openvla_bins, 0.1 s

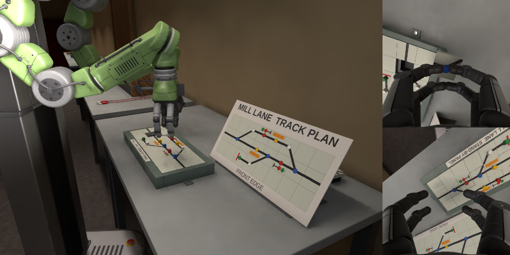R -70 5 784, 2 94 35, 8 -35 93, 66, tips 18 -41 142, 18 40 141, -18 40 141, -18 -40 141. L -84 -55 1119, 2 94 35, 72 -25 65, 7, tips 18 11 130, 18 -12 130, -18 -6 130, -18 6 130. Base. Camera 423, -2 -94 -34

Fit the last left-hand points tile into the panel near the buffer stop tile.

128 128 128 128 128 128 131 128 129 127 128 128 128 128 128 128 128 128 128 122 131 120 129 155 138 0 128 128 128 128 128 128 128 128 128 128 128 128 128 128 128
